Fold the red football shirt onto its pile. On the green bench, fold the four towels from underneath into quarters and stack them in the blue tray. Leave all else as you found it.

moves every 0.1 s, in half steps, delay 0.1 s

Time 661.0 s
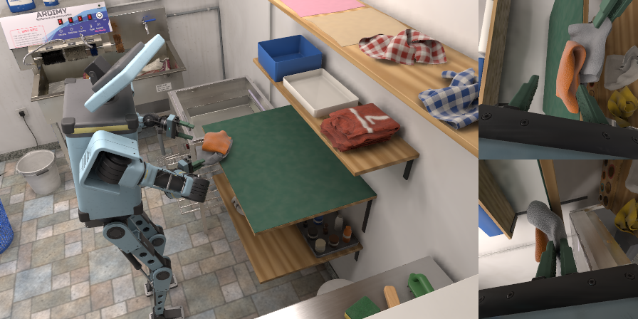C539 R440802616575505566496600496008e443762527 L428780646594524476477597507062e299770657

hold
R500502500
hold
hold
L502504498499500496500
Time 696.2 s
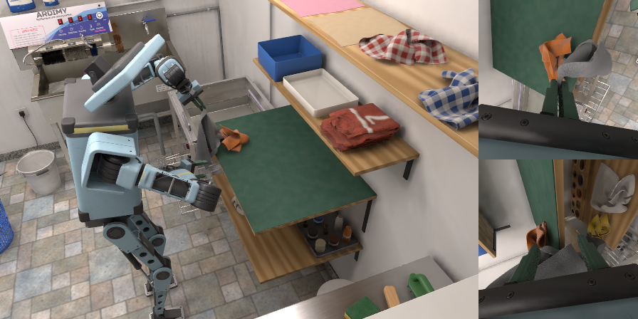C539 R444792592568537563472593475061e456749503 L446740638545588514417547470004e386711696

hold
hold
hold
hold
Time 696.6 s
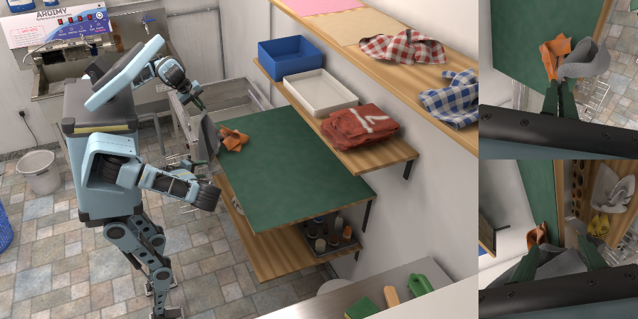C539 R444792592568537563472593475061e456749503 L446740638545588514417547470004e386711696

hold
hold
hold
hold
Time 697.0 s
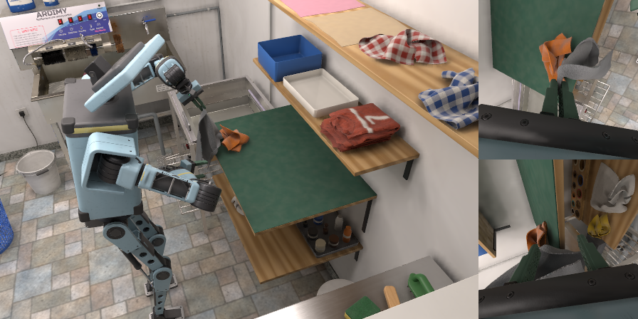C539 R444792592568537563472593475061e456749503 L446740638545588514417547470004e386711696

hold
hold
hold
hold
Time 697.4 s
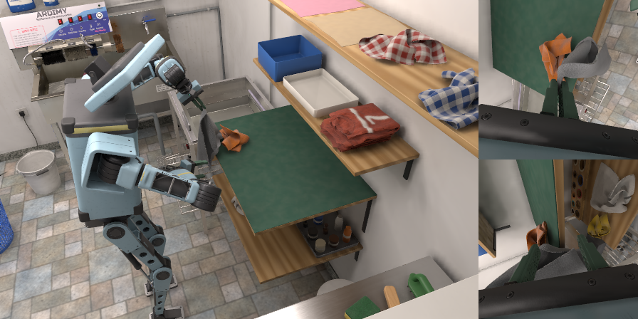C539 R444792592568537563472593475061e456749503 L446740638545588514417547470004e386711696

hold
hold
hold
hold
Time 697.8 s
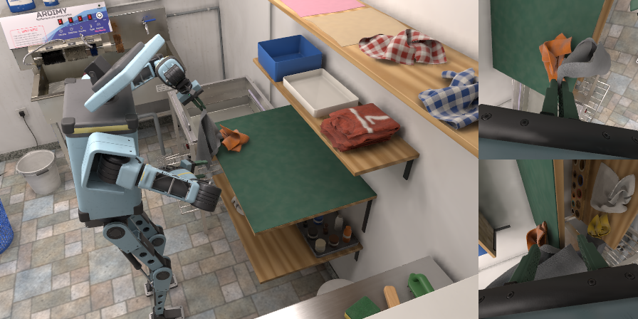C539 R444792592568537563472593475061e456749503 L446740638545588514417547470004e386711696

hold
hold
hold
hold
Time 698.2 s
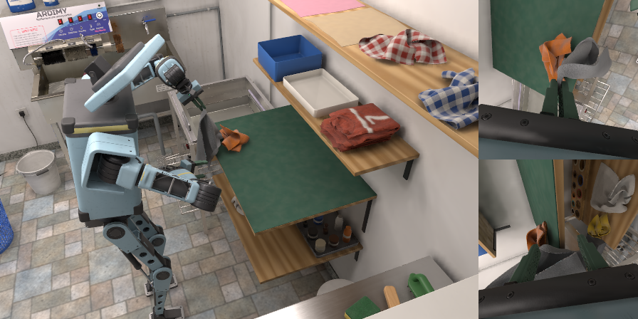C539 R444792592568537563472593475061e456749503 L446740638545588514417547470004e386711696

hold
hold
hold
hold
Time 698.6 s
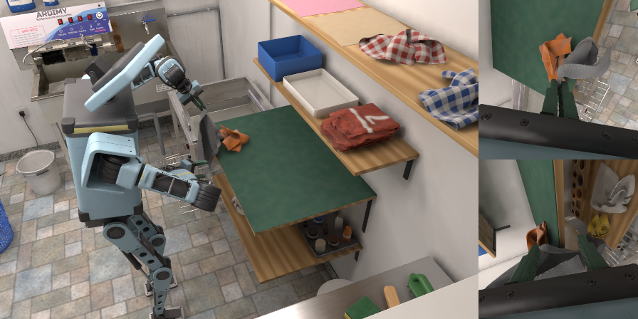C539 R444792592568537563472593475061e456749503 L446740638545588514417547470004e386711696

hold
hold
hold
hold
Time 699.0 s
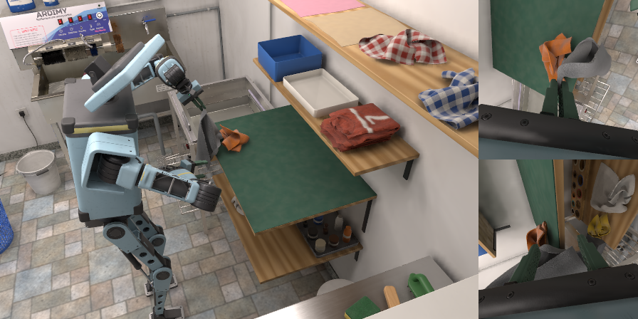C539 R444792592568537563472593475061e456749503 L446740638545588514417547470004e386711696

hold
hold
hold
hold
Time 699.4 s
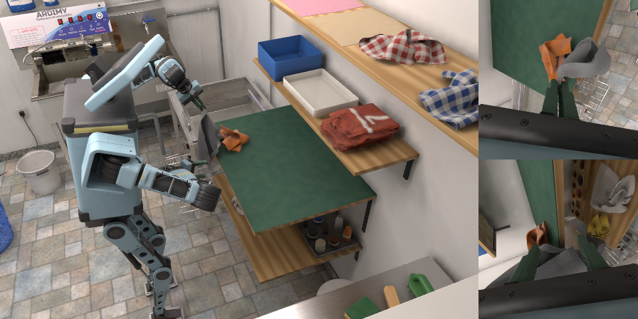C539 R444792592568537563472593475061e456749503 L446740638545588514417547470004e386711696

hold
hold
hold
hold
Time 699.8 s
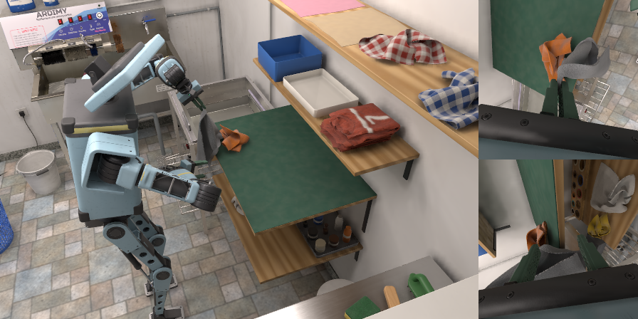C539 R444792592568537563472593475061e456749503 L446740638545588514417547470004e386711696

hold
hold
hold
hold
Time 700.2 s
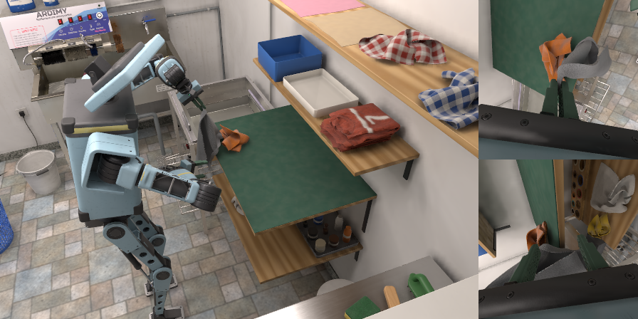C539 R444792592568537563472593475061e456749503 L446740638545588514417547470004e386711696

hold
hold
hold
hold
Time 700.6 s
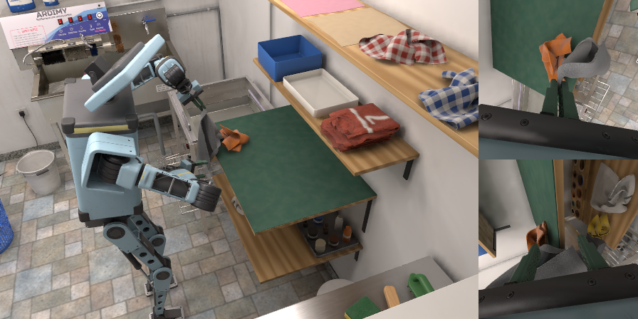C539 R444792592568537563472593475061e456749503 L446740638545588514417547470004e386711696

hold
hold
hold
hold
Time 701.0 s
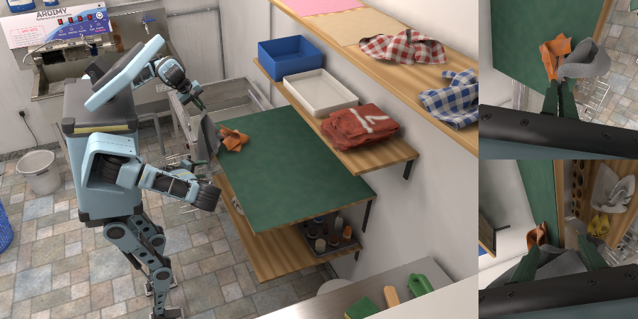C539 R444792592568537563472593475061e456749503 L446740638545588514417547470004e386711696

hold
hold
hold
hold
